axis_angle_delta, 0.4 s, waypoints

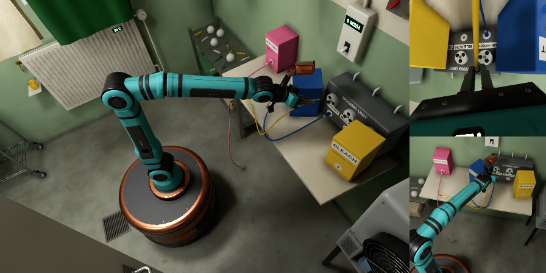R 816 -84 1005, 84 -6 -54, -9 96 -25, 14. Base. Camera 434 -787 1888, -6 59 -80, 97 -15 -19

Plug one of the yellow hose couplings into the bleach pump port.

position: 4.8 -7.3 -7.7; rotation: -0.19 -0.21 0.96 7.5; gripper: 0.0
base: 0.0 0.0 0.0
